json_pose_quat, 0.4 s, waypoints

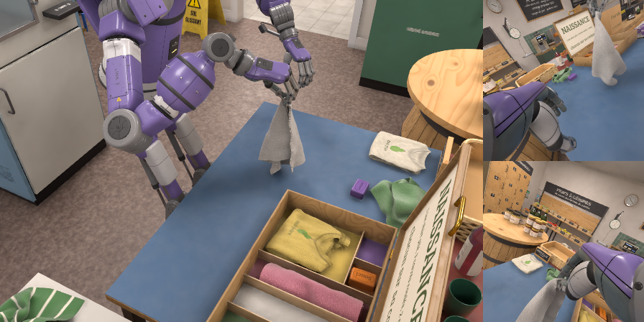R 462 -113 1085, 28 26 -93, 91 24 34, 0, tips 15 45 122, 22 58 126, 4 56 125, -13 51 122. L 377 198 940, 7 -23 -97, -89 42 -16, 51, tips 15 -14 125, 21 -80 125, 4 -80 126, -12 -81 122. Base. Camera 786 -1007 1699, -33 67 -66, 89 45 0
{"right": {"position": [0.462, -0.113, 1.085], "rotation": [0.035, 0.586, 0.787, 0.188], "gripper": 0.000, "thumb": [0.015, 0.045, 0.122], "index": [0.022, 0.058, 0.126], "middle": [0.004, 0.056, 0.125], "ring": [-0.013, 0.051, 0.122]}, "left": {"position": [0.377, 0.198, 0.940], "rotation": [0.032, 0.526, -0.842, 0.117], "gripper": 0.051, "thumb": [0.015, -0.014, 0.125], "index": [0.021, -0.080, 0.125], "middle": [0.004, -0.080, 0.126], "ring": [-0.012, -0.081, 0.122]}, "base": [0.000, 0.000, 0.000]}

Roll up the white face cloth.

{"right": {"position": [0.470, -0.057, 1.113], "rotation": [0.048, 0.656, 0.719, 0.225], "thumb": [0.021, 0.079, 0.100], "index": [0.019, 0.031, 0.113], "middle": [0.005, 0.044, 0.119]}, "left": {"position": [0.376, 0.205, 0.935], "rotation": [0.072, 0.494, -0.851, 0.163], "gripper": 0.049, "thumb": [0.015, -0.015, 0.125], "index": [0.021, -0.079, 0.125], "middle": [0.004, -0.079, 0.126], "ring": [-0.012, -0.079, 0.122]}}
